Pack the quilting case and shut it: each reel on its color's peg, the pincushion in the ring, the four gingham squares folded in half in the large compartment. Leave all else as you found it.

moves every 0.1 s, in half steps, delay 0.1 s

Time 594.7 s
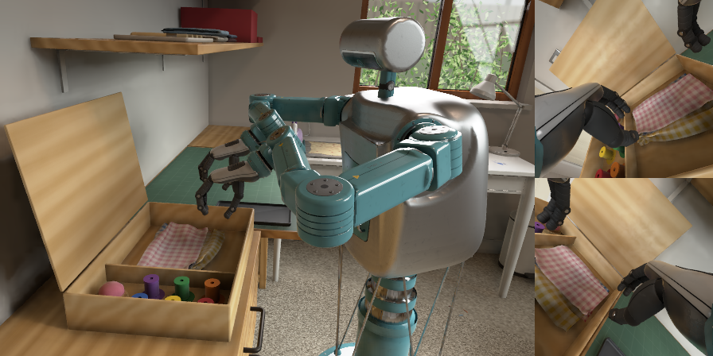C519 R471593511475597496405474485037t515521624i524573625m507573625e499552589 L478593464475597496596526515037t515479624i524427625m506427625e531561398

B496457534
B496467526
B497479517
B499492507
hold
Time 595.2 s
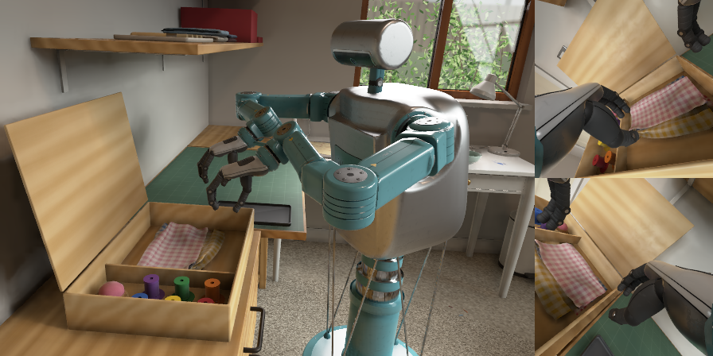C519 R469593517475597493407474474037t515521624i524573625m507573625e488552599 L482593472475597493593526526037t515479624i524427625m506427625e542561412

hold
hold
hold
hold
hold
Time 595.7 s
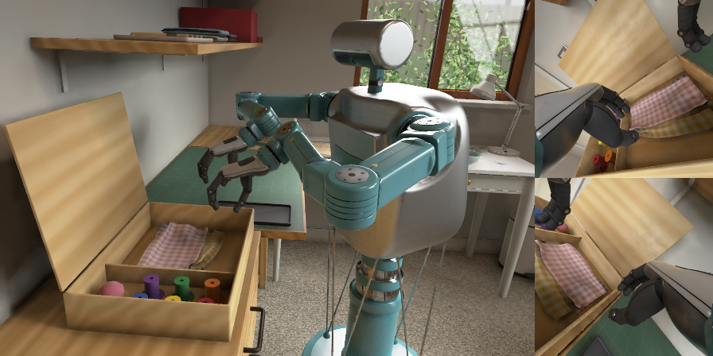C519 R469593517475597493407474474037t515521624i524573625m507573625e488552598 L482593471475597493593526526037t515479624i524427625m506427625e542561412

Lt500501500i500499501m500501500
Lt500507501i499491502m499509495
Lt500519502i496480502m499524479
Lt500528499i494474499m499526464
Lt500526497i494477496m500518459
Li497486497m501506471
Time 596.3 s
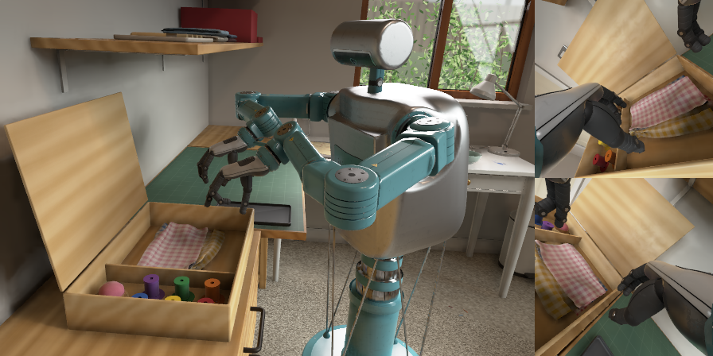C519 R469593517475597493407474474037t515521624i524573625m507573625e488552599 L482593471475597493593526526057t515500626i520404627m505453597e542561412

Li496494498m501502488
Lm501501494
Li498500500
hold
hold
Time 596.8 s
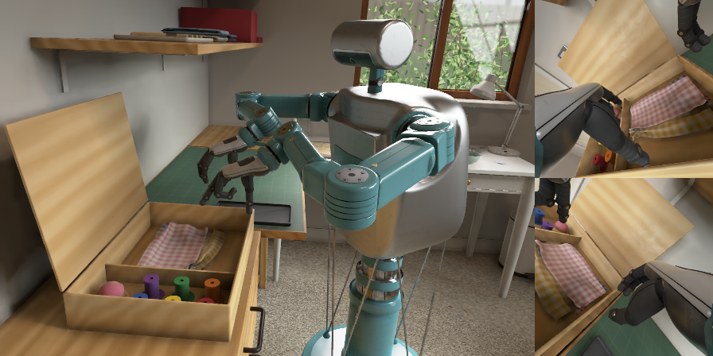C519 R469593517475597493407474474037t515521624i524573625m507573625e488552599 L482593471475597493593526526071t515512623i515394624m507457574e542561412

hold
R497496502496500498500t500495500i500505500m500505500 L501496497500504500500t500490502i500504502
R490490506491502496500t500490500i500510500m500510500 L501492495499508498500t500484502i500510502
R483482510484502496500 L504486491499512498500t500484501i500511501
R478476513478504494500 L505482488500516496500t500489500i500513500
R474472515474504492500 L507478484500520496500t500490500i500511500
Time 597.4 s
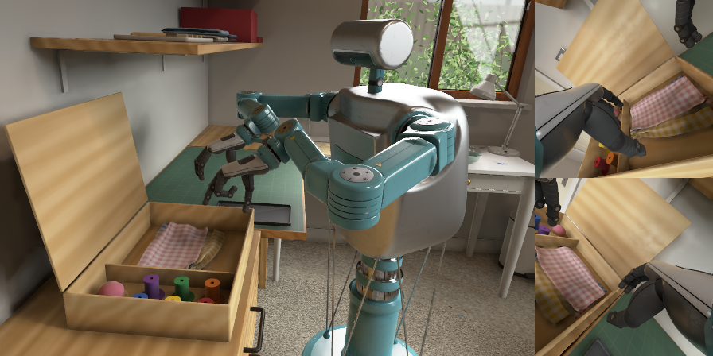C519 R467591518477596487406475476053t515513625i524581625m507581625e489552603 L483591470476597494595525521053t515498625i515404626m507457574e544560410

R471468514473504490500 L506476483500522496500i500512500
R470468516472504491500 L506474483499522494500t500494500i500505500
R470470516472504491500 L506474483497522495500t500496500i500505500
R471470517472504491500 L506476483498522497500i500504500
R471468517471506489500 L506476483500522496500t500498500
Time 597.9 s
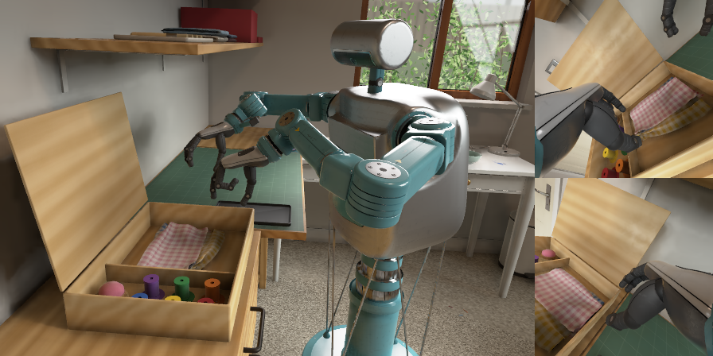C519 R460582521484592464404478486056t515511625i524582625m507583625e494552615 L484585466479598497598521502035t515488625i515418625m507457574e552555403

R470468516471506489500e520496534 L505474481499522494500t500498500i500504500
R470470516472504491500e520496534 L506474483499524494500t500499500i500501500
R470470516470504492500 L506476483500524496500t500496500i500504500
R471470517470504492500 L506476483500522496500t500499500i500499500
R470470516472504491500 L506474483499522494500
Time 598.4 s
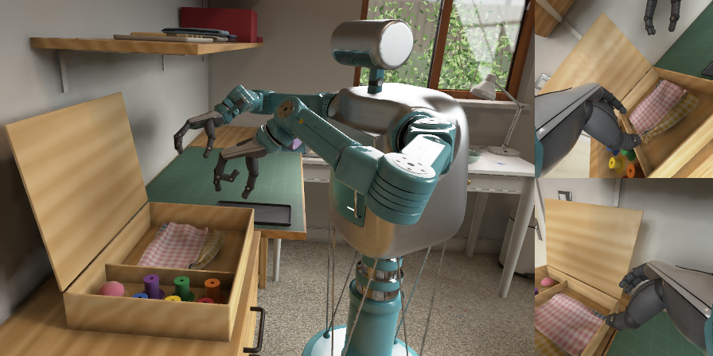C519 R452574524489580441401484496056t515511625i524582625m507583625e500552624 L486578461483599499597516480030t515485625i515422626m507457574e559551398

R470472516471504489500 L506476483499522494500t500501500
R466472513471504489500 L505476481498522497500t500501500
R462474511472504491500 L506476483498522497500
R456476505470504492500 L506474483499522494500e510480497
R453478502470504492500 L506474483499524494500e506482499
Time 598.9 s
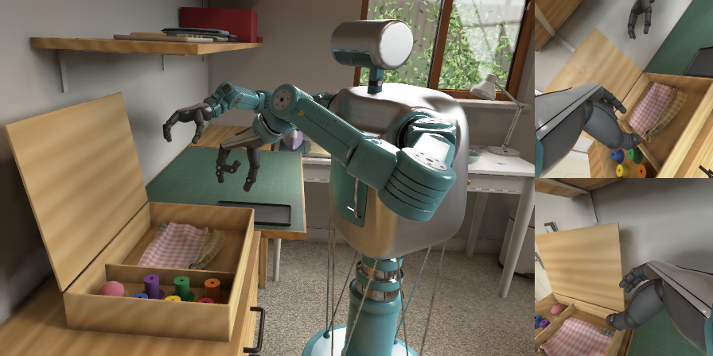C519 R444565528493562422400492502057t515511625i524582625m507583625e503554629 L488571456488599501591512460031t515485625i515421625m507457574e564548396

R450478502471502494500 L506476483499524494500
R449480500471502494500 L506478483499522494500
R449478500470502492500 L506476483497522495500
R449478500470502492500 L506476483498522497500
R449480500470502492500 L506476483500522496500
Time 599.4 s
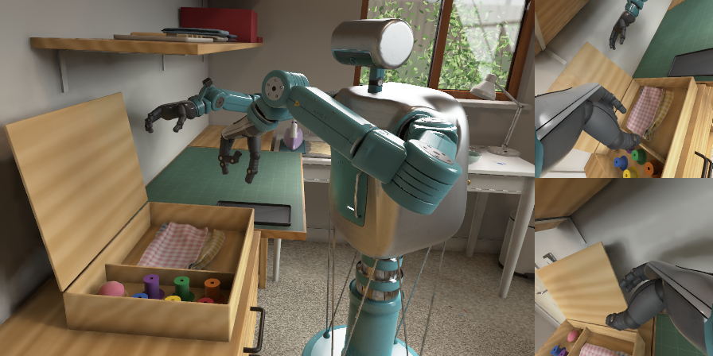C519 R430558527495538408400500505057t515511625i524582625m507583625e502556626 L490565452493600501581506441031t515485625i515421625m507457574e564545396

R448480498470502492500 L506476483499522494500
R449478500471504494500e483504475 L506474483499522494500
R449480500473504493500 L505476485497522495500
R456482500475502494500 L505480485497520495500
R463486501478502494500 L505482488498516497500
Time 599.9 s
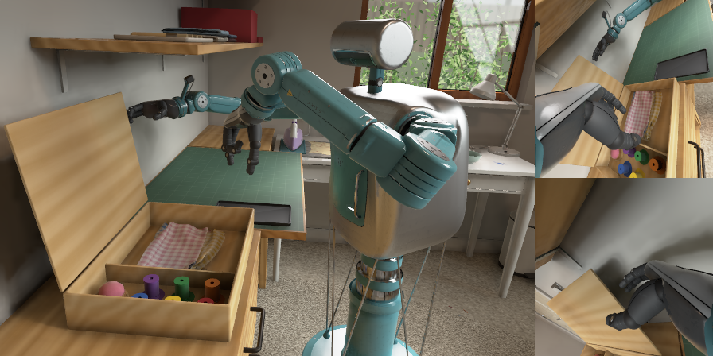C519 R417551527495512401401508506057t515511625i524582625m507583625e497558619 L491558447498600501567502426031t515485625i515421625m507457574e562543397

R475490501485502497500 L502488492501510497500
R484494500490502499500 L501494495499506498500
hold
hold
R500498500
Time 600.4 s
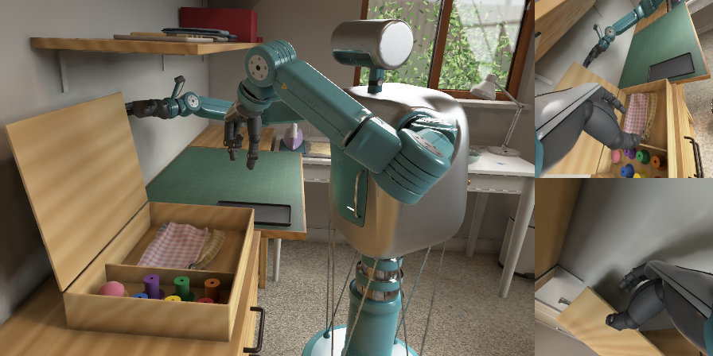C519 R410549527494500400401512506057t515511625i524582625m507583625e495562615 L492555445500600500560500420031t515485625i515421625m507457574e560542398

L500500500
hold
hold
R500500493t500506500i500495500m500495500
R500500484
R498500473t500506500i500495500m500495500
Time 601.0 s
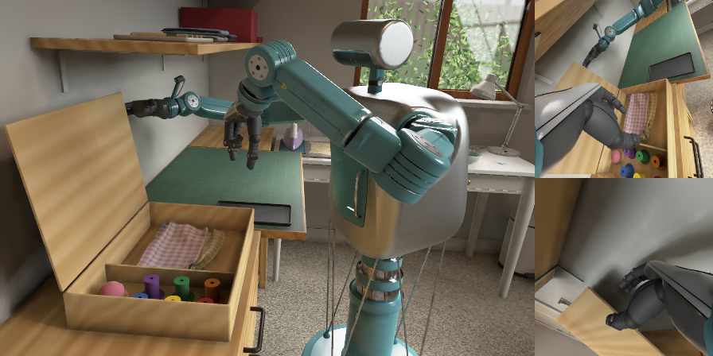C519 R410548527494500400401512506055t515512625i524582625m507582625e495562614 L492555445500600500560500420031t515485625i515421625m507457574e560542398

R498502464t500501500i500499500m500499500
R499500459t500506499i500497500m500497499
R498500457t500501500i500499500m500499500
R497500460t500506499i500497500m500496499
R497500467t500498500i500499500m500499500
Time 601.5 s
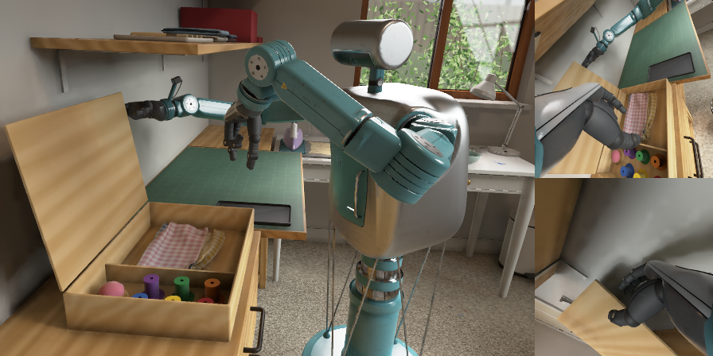C519 R410548517494500400401512506042t515519624i524576625m507577625e492560608 L492555445500600500560500420031t515485625i515421625m507457574e560542398

R498500478e494490485
R499500487i500501500e496490493
R499498494
R499502498
hold
